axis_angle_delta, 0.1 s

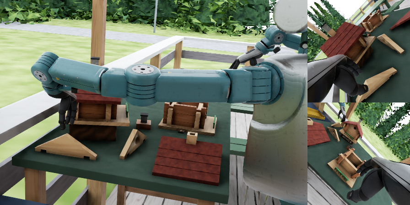R 449 -170 223, 1 0 -100, 70 71 0, 61, tips 15 9 125, 21 85 126, 4 84 125. L 503 596 111, 0 0 -100, -69 72 0, 38, tips 15 -20 125, 21 -73 125, 4 -73 126. Base. Camera -517 1024 497, 77 -58 -27, -58 -81 8

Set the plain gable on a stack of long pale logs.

right position: 0.0 0.0 0.0; gripper: 6.1; thumb: 0.0 0.0 0.0; index: 0.0 0.0 0.0; middle: 0.0 0.0 0.0
left position: 0.0 0.1 -1.1; rotation: 0.86 -0.26 0.43 0.2; gripper: 3.8; thumb: 0.0 0.0 0.0; index: 0.0 0.0 0.0; middle: 0.0 0.0 0.0
base: 0.0 0.0 0.0
